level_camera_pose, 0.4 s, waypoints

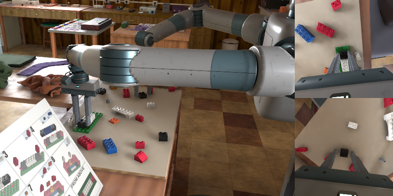R -3 546 1285, 0 100 0, -88 0 -47, 58. L -225 538 974, 1 100 0, -98 1 20, 30. Base. Camera 580, 1 41 91, 100 -3 0
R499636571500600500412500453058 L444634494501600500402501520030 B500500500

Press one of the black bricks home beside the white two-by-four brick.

R499637571 L444636493500600500402500520020
